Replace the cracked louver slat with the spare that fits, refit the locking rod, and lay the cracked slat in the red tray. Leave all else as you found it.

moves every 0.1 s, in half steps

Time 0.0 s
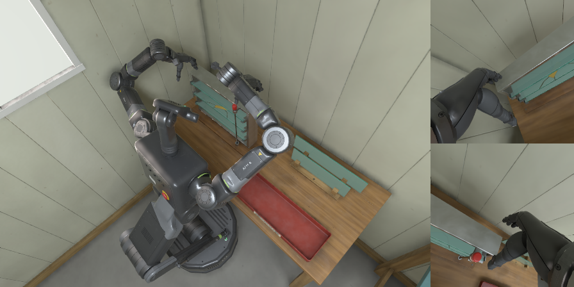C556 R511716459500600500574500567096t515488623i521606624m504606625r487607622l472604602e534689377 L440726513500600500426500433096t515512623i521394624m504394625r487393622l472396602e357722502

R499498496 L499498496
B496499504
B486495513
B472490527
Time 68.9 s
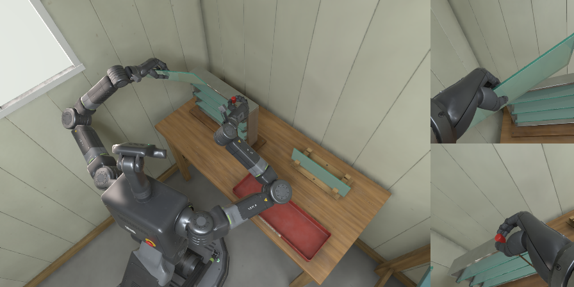C556 R498719453472528592595498530015t515531625i523561625m506562626r490543556l478542551e534749355 L423700484555581519456548424000t514463624i519447625m504449626r488449620l473451609e320714438

R501520496e502514494
Re501504498
Lt503470486
hold
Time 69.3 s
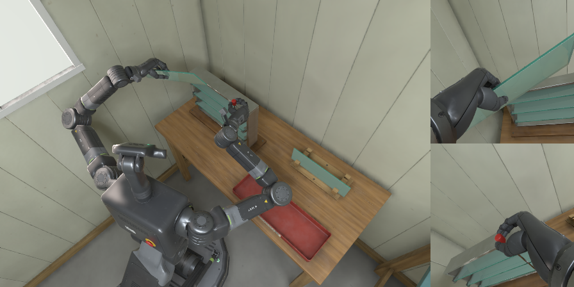C556 R498722453472529592595498530015t515531625i523561625m506562626r490543556l478542551e534750354 L423700484555581519456548424000t514463624i519447625m504449626r488449620l473451609e320714438

R499498496
hold
hold
hold
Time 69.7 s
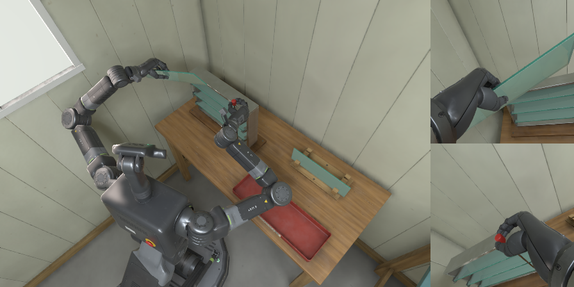C556 R498722453472529592595498530015t515531625i523562625m506562626r490543556l478542551e534751354 L423700484555581519456548424000t514463624i519447625m504449626r488449620l473451609e320714438

R499496496502500501500
hold
R499496497
hold
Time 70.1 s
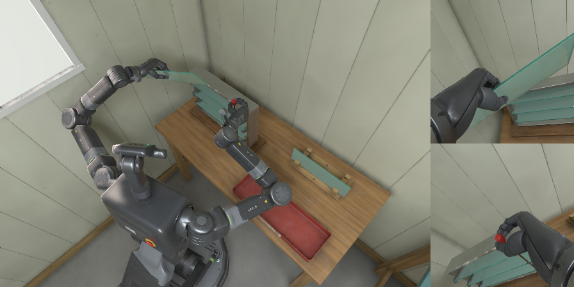C556 R498722453472528592595498530015t515531625i523562625m506562626r490543556l478542551e534751354 L423700484555581519456548424000t514463624i519447625m504449626r488449620l473451609e320714438

hold
hold
R501506496501500504500
R504514495500500506500
R504522495
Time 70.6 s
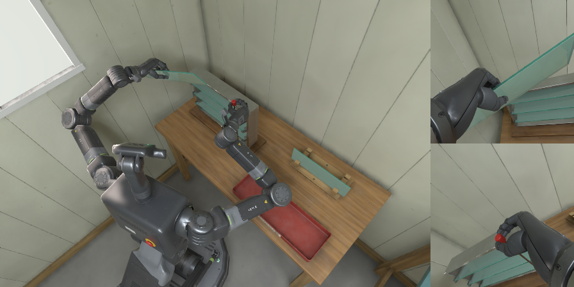C556 R498723453471527592595500530015t514531625i523561625m506563626r490543556l478542551e534752354 L423700484555581519456548424000t514463624i519447625m504449626r488449620l473451609e320714438

R501520496
R499514497
hold
hold
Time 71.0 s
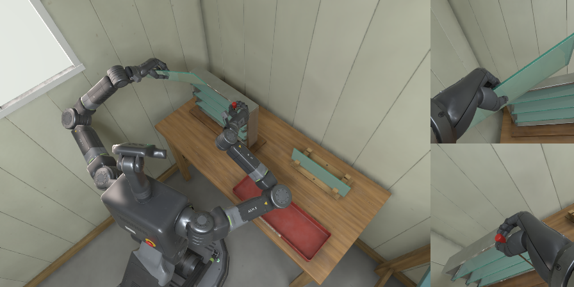C556 R498726453471527592595501530015t514531625i523561625m506563626r490543556l478542551e534754353 L423700484555581519456548424000t514463624i519447625m504449626r488449620l473451609e320714438

hold
R501496498497500501500
R501496498497502503500
R501498498
R501502498499500502500
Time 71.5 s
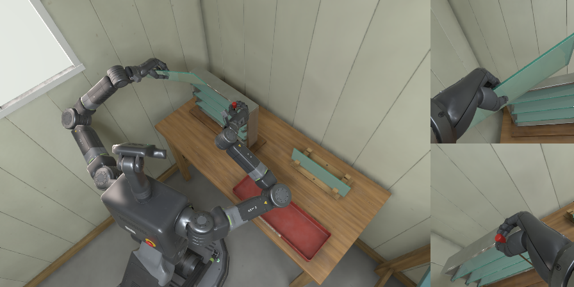C556 R498726453472528592596503529015t514531625i523561625m506563626r490543556l478542551e534754354 L423700484555581519456548424000t514463624i519447625m504449626r488449620l473451609e320714438

R501504496
R501504496
R501502498
Rt503520493
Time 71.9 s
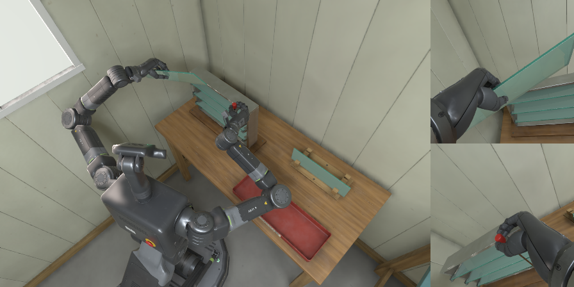C556 R498727453471529591596503529015t514531625i523561625m506563626r490543556l478542551e534754353 L423700484555581519456548424000t514463624i519447625m504449626r488449620l473451609e320714438

hold
hold
R501504496
R501508496
R499508496e501500496
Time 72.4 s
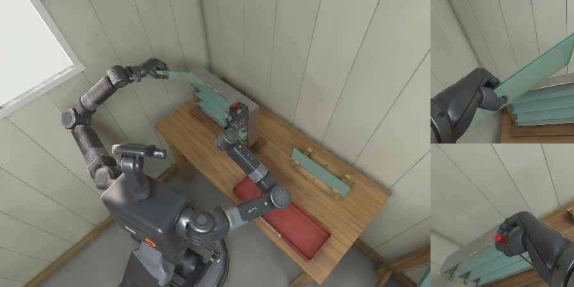C556 R498729453471529591596503529015t514531625i523561625m506563626r490543556l478542551e534755353 L423700484555581519456548424000t514463624i519447625m504449626r488449620l473451609e320714438

R499504497t503515496i499493498m499492498
Rt501505499i500498499m500497499
R501500498t500499500i500501500m500501500
Rt500499500i500501500
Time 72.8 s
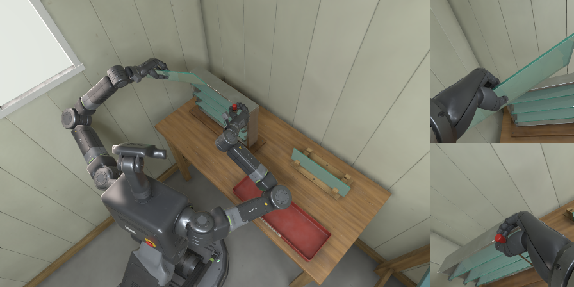C556 R498730453471528591596503529018t514530625i523563625m506564626r490543556l478542551e534755352 L423700484555581519456548424000t514463624i519447625m504449626r488449620l473451609e320714438

Rt500498500i500502500m500502500
Rt500498500i500502500m500502500
Rt500494500i500506500m500506500r500499501l500499501
Ri500506500m500506499r500499502
Rm500504499r500499505l501498505
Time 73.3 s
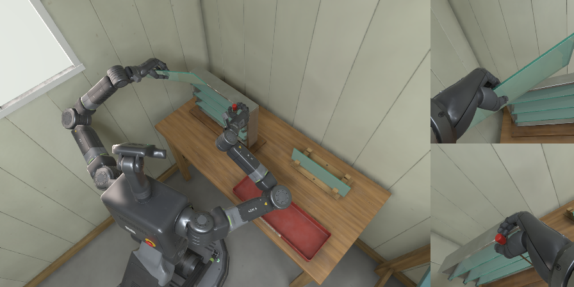C556 R498730453471529591596503529028t514525625i523568625m506569626r490542556l478541551e534755352 L423700484555581519456548424000t514463624i519447625m504449626r488449620l473451609e320714438

Rr500499504l501499504
Rr500499507l501499506
Rt501500500
R502498494t501499500i500502500m500501500r500499505l500499504 L502496494
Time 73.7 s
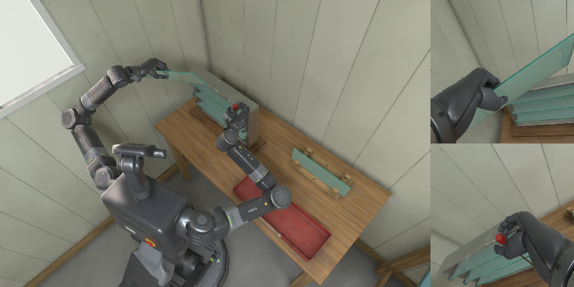C556 R498730453471529591596503529031t514523625i523570625m506570625r490541563l479540557e534755352 L423700484555581519456548424000t514463624i519447625m504449626r488449620l473451609e320714438

R505494485r500500502l500500502 L506504489499500502500
R508490469l500500501 L512516483501500504500
R514482450 L522532471500500506500
R523478436 L529546461499500510500
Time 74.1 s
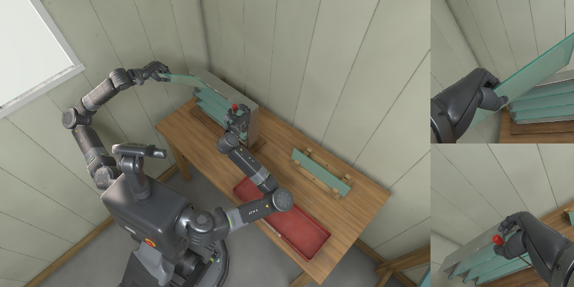C556 R499728448471528591596503529034t515523625i523572625m506571625r490540566l478539559e536755348 L425705481553582519455547424000t514463624i519447625m504449626r488449620l473451609e321715438

R539468426r500500501e530478432 L539560452500500513500
R552462424e531470417 L542568446500500513500
R566452433e528468412 L546574443498500512500
R572450446e520470418 L544572443498498512500
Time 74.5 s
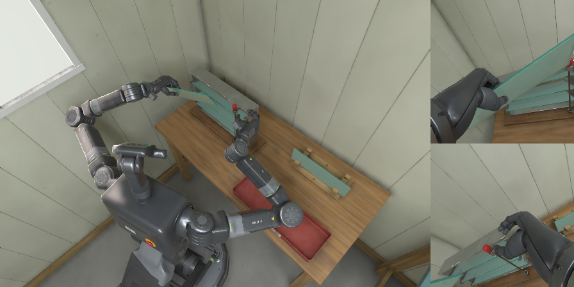C556 R509721434471529591596503529034t515523625i523572625m506571625r490540566l478539559e542749332 L434719471546587519451542424000t514463624i519447625m504449626r488449620l473451609e325715441

R571454456 L546576443498496512500
R562462463 L545574445501496511500t504470486m501511494
R547472473 L543576445499496510500e557496525
R531478483 L543576445499494508500e567496526
